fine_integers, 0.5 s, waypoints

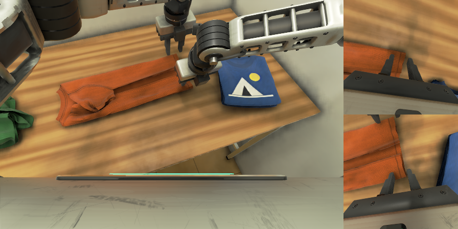R 433 -57 838, 33 11 -94, 34 -94 1, 34. L 566 -8 845, 9 3 -100, 34 -94 0, 36. Base. Head 0 63. Camera 103 0 1242, 45 0 -89, 0 -100 0
43308,-5703,83826,-29963,-5249,-5336,3392,56630,-845,84530,-30759,-5364,-1537,3576,0,0,0,-2,11009

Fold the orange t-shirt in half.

43249,-5754,81422,-29962,-5242,-5341,3392,56653,-800,81333,-30762,-5340,-1558,3576,-1,-1,-5,-3,11006
